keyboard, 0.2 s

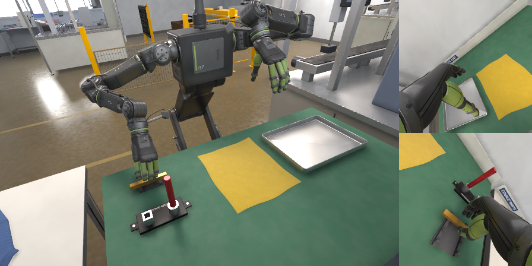R -208 512 514, -15 99 -8, 46 0 -89, 32, tips 15 23 124, 21 70 125, 4 71 126, -13 71 122, -28 73 109. L 197 271 655, 0 100 0, -42 0 91, 96, tips 15 12 123, 21 -106 124, 4 -106 125, -13 -107 122, -28 -104 102. Base. Camera 571, -4 57 82, 100 7 0

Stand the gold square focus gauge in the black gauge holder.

R> d1 f1
